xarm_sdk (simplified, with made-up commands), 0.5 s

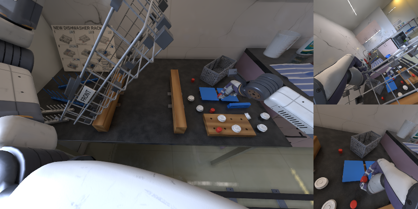R 610 -199 80, 9 32 -94, 96 -27 1, 9, tips 15 30 124, 16 61 125, 7 45 63, -11 43 56, -22 42 51. L 527 188 478, 16 -59 -79, -20 77 -61, 0, tips 15 -43 123, 23 -48 125, 6 -45 122, -10 -43 56, -22 -42 51. Base. Camera 124 22 512, 59 17 -79, 28 -96 0
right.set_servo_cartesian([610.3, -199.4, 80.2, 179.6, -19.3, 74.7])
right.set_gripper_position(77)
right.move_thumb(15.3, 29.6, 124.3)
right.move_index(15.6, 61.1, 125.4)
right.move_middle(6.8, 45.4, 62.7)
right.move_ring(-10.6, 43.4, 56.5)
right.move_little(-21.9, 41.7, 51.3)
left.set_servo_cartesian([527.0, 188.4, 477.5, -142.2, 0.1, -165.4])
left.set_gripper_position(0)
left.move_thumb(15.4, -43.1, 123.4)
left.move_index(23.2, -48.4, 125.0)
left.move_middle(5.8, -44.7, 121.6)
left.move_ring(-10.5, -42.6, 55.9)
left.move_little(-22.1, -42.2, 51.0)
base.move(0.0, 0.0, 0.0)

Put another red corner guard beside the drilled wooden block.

right.set_servo_cartesian([535.6, -289.0, 82.5, 179.9, -19.2, 74.8])
right.set_gripper_position(0)
right.move_thumb(15.3, 34.6, 123.3)
right.move_index(15.6, 57.1, 124.4)
right.move_middle(6.8, 44.4, 64.2)
right.move_ring(-10.5, 42.3, 56.9)
right.move_little(-21.5, 41.7, 51.2)
left.set_servo_cartesian([525.2, 187.6, 481.7, -142.4, 0.2, -165.4])
left.move_thumb(19.6, -77.4, 104.2)
left.move_index(17.9, -29.3, 114.9)
left.move_middle(4.0, -34.3, 113.9)
left.move_ring(-10.3, -42.3, 56.1)
left.move_little(-21.4, -41.3, 51.2)
base.move(0.0, -0.1, 0.0)
